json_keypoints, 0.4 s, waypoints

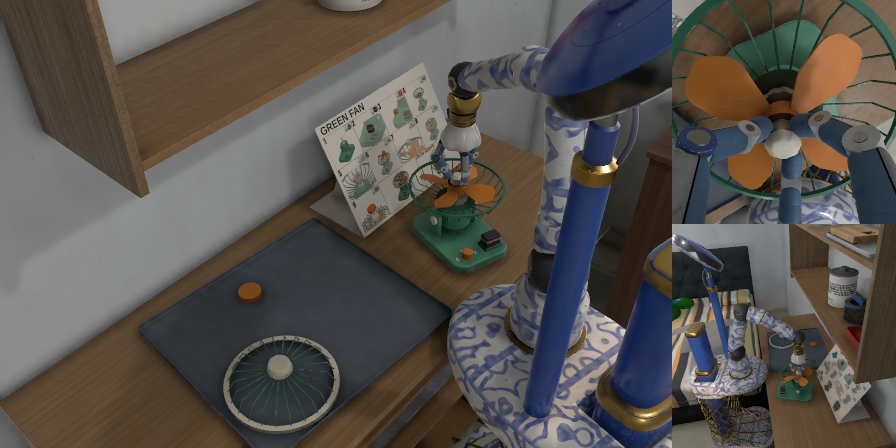R 451 -115 183, 0 0 -100, -86 -52 0, 23, tips 0 -19 146, 17 5 145, -14 16 146. Base. Camera -500 849 1190, 64 -41 -65, -58 -82 -4
{"arm": {"points": [451.8, -115.1, 303.3, 469.7, -103.5, 183.3, 433.0, -125.6, 183.3], "thumb": [0.0, -19.2, 145.8], "index": [16.6, 4.6, 145.5], "middle": [-14.2, 16.5, 146.0]}, "base": [0.0, 0.0, 0.000]}

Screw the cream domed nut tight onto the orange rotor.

{"arm": {"points": [450.3, -112.1, 315.3, 471.2, -99.0, 195.3, 428.7, -124.4, 195.4], "thumb": [0.0, -22.6, 146.1], "index": [19.5, 6.7, 145.9], "middle": [-17.3, 17.8, 146.3]}, "base": [0.0, 0.2, 0.000]}
